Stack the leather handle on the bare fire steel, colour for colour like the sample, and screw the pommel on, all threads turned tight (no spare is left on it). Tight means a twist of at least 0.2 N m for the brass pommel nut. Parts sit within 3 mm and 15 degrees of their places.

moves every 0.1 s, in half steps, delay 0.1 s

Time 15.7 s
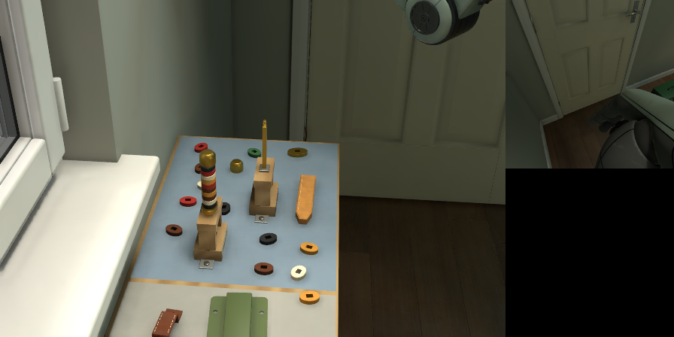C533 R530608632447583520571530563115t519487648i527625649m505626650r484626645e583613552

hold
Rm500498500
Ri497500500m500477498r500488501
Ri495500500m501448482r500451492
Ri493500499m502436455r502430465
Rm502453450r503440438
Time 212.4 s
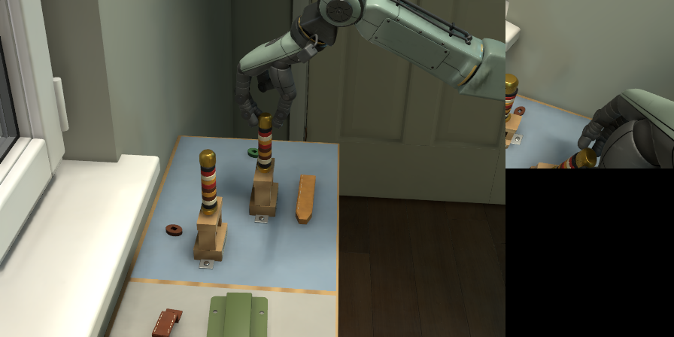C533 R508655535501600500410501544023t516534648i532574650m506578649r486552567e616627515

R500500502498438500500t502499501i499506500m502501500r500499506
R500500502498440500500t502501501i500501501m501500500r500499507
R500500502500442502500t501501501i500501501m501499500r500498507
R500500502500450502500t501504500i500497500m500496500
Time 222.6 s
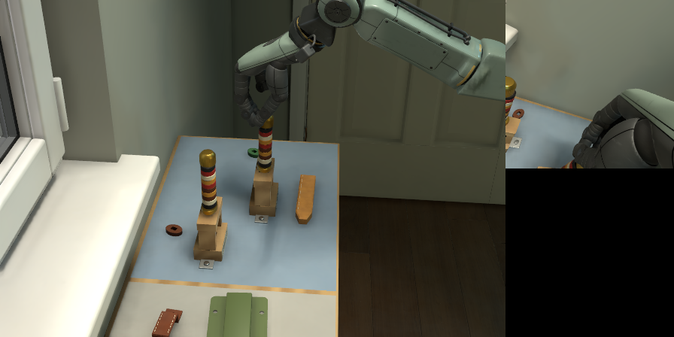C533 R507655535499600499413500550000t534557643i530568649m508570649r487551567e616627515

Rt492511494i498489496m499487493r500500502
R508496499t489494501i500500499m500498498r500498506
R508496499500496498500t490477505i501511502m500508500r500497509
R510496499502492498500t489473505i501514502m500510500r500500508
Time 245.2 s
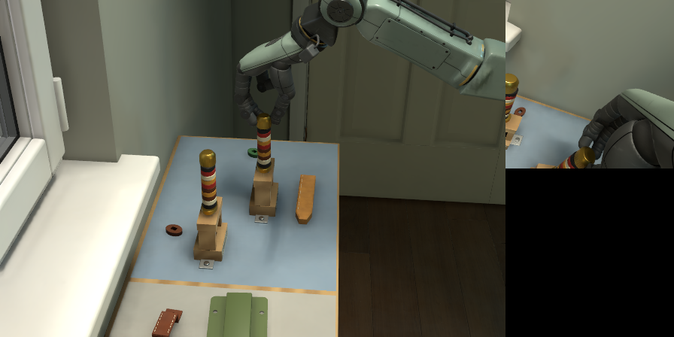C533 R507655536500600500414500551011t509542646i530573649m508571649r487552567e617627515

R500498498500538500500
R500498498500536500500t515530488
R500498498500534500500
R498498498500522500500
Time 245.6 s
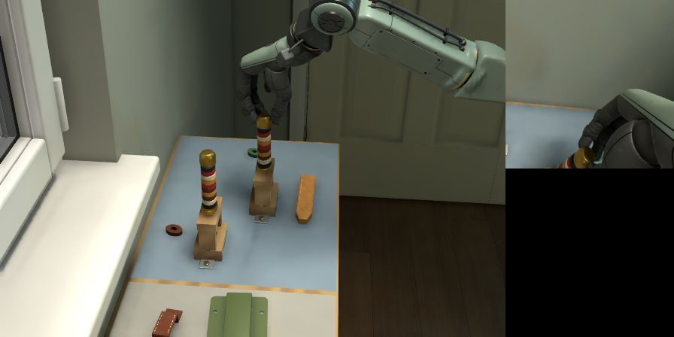C533 R508656536500600500431500573008t507544645i531573649m508569648r487552567e613627515

Rt516530488i497481493m499486493
R495496495t515529488i498482494m499490495
hold
R498500498500500500500
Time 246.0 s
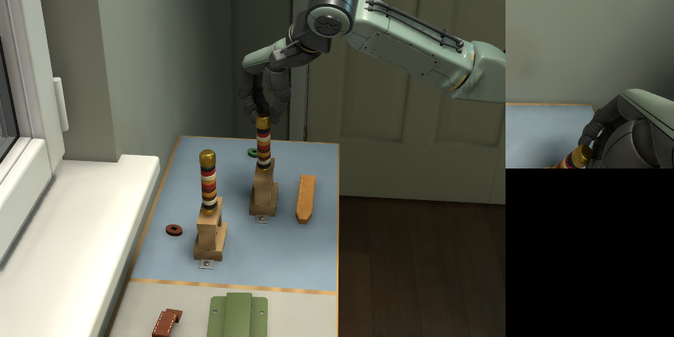C533 R508656536500600500437500577001t509548645i531574650m507563646r487552567e612627515

Rt514529488i496481493m500489495
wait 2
Rt514528489i496480493
Rt513520493i497485495m500494497r500499502
Rt511500501i499498499m500508501r500498506
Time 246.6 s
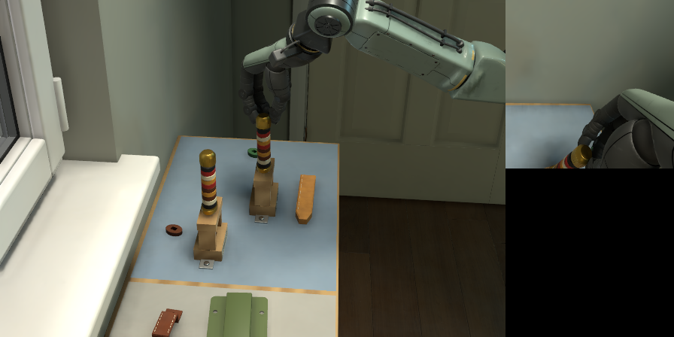C533 R508656536500600500437500578000t509549645i531574650m507563647r487552567e612627515

Rt508482503i500508500m501520503r500497511
Rt507478503i500510500m500521503r500498510
Rt510478502i499510500
Rt506489501i499505500
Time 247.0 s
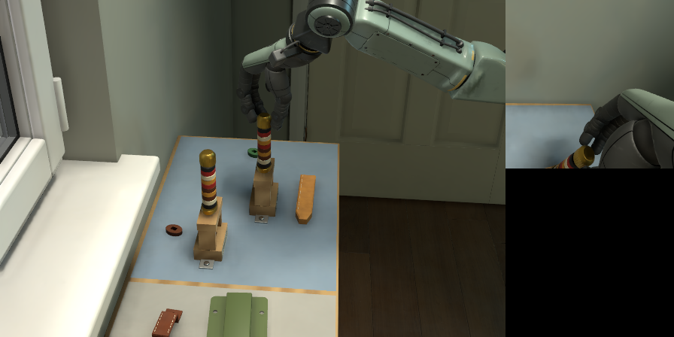C533 R508656536500600500437500577032t516531648i531582650m508582650r487548578e612627515

Rt503499500i500501500m500501500r500500501
hold
R500492500t499499500i500503500m500504500
R497482496500498500500t499494500i500507500m500507500
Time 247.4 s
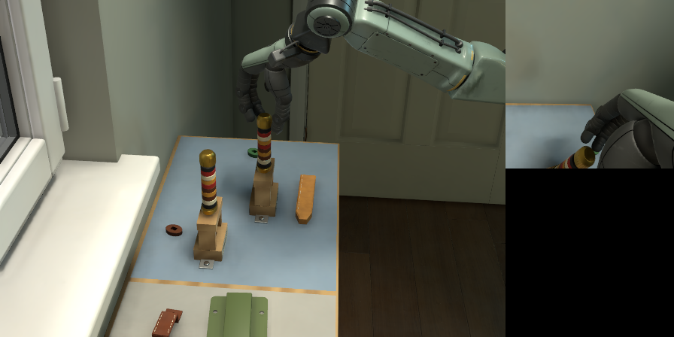C533 R508655536500600500436500577039t520527648i531585650m508585650r487548580e612627515

R497474496496496503500t499490500i500510500m500510500
R504470499491494509500t500489500i500511500m500510500
R518464500482488519500
R532458496475482526500
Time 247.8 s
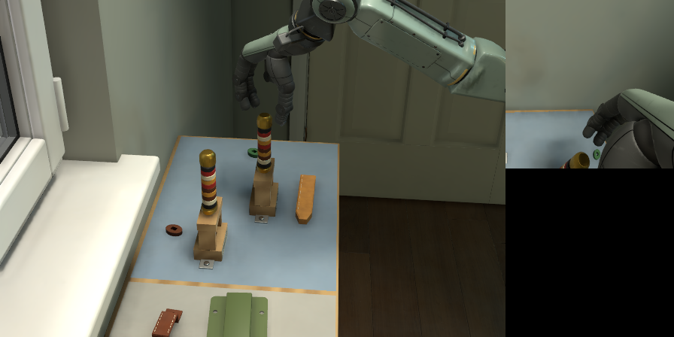C533 R508650535495600495433500575061t519516648i531597650m508596650r487548580e612627515

R540456495472480528500i500501500
R542458494471478526500
R539462493473478522500
R539468489476476517500
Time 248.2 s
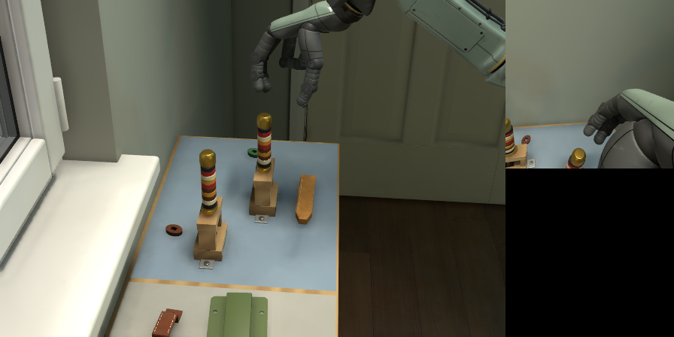C533 R516640533478594472422500563066t520513648i531599650m508598650r487548580e627626512

R535472489482478513500
R525478492487484508500
R516488496491488505500
R506494497
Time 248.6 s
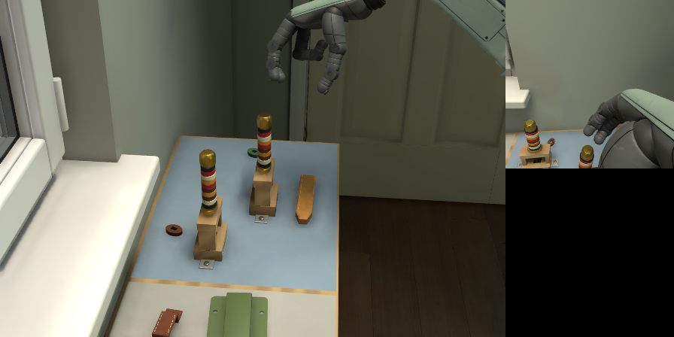C533 R523634530475587458414500551066t520513648i531599650m508598650r487548580e632626507

hold
R500500500
hold
hold
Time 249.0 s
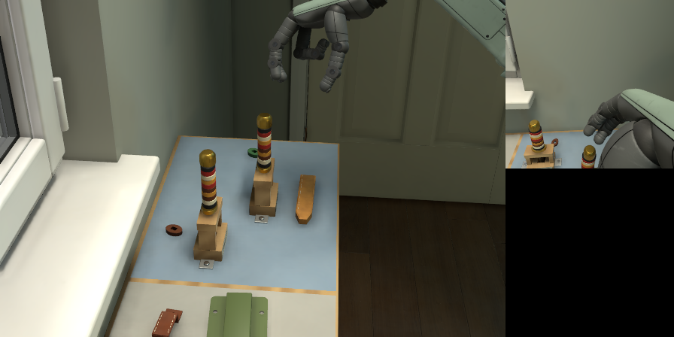C533 R523633530475586456413500549066t520513648i531599650m508598650r487548580e632625506

hold
hold
hold
hold
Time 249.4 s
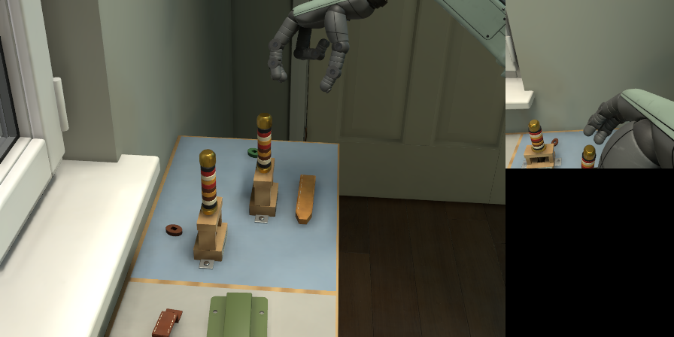C533 R523633530475586456413500549066t520513648i531599650m508598650r487548580e632625506

hold
